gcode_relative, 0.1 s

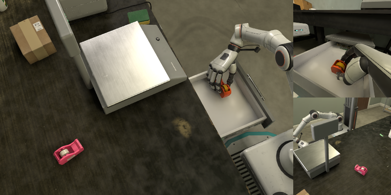R 528 46 536, -56 14 -82, -11 96 24, 39, tips 21 38 176, 29 100 178, 5 97 177, -18 94 173, -39 98 155. Camera 69 652 1912, 38 -14 -92, -39 -92 -2

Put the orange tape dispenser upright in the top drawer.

G91 G1 X-0.4 Y0.0 Z-4.0 A0.0 B0.0 C0.0 S24.1
